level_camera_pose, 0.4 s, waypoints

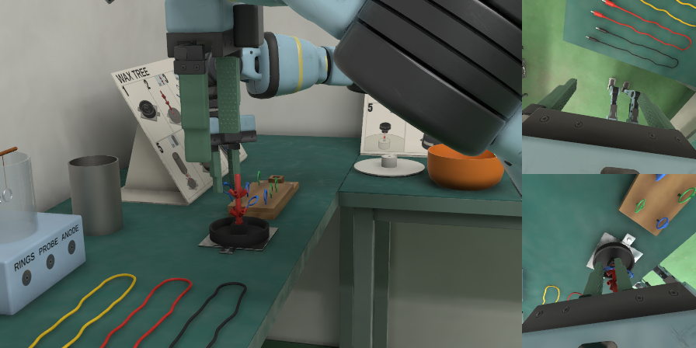R -69 331 1173, 4 99 -16, 88 4 47, 21. L -45 124 617, 0 100 0, 17 0 99, 110. Base. Camera 416, -1 26 97, 100 2 0
R483583543504599484588504547021 L489531404500600500517500599110 B500500500

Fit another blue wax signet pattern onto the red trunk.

R484585542504598483589505545017
